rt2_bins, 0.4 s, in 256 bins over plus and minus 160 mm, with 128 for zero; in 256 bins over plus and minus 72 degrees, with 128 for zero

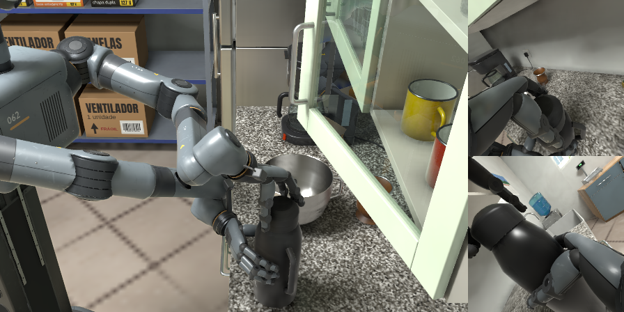R 703 38 139, 98 15 -16, 15 -99 0, 96, tips 17 -11 122, 29 109 121, 6 104 126, -18 106 121. L 707 31 267, 29 -10 -95, -35 -94 -1, 93, tips 18 7 124, 29 -101 125, 6 -104 125, -17 -101 121. Camera 912 -745 963, -31 76 -57, 93 37 -1

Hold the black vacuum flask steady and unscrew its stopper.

0 128 128 128 128 128 128 28 128 128 128 129 128 127 128 128 128 128 127 129 126 128 127 128 128 59 0 128 128 128 128 128 128 128 131 128 128 128 128
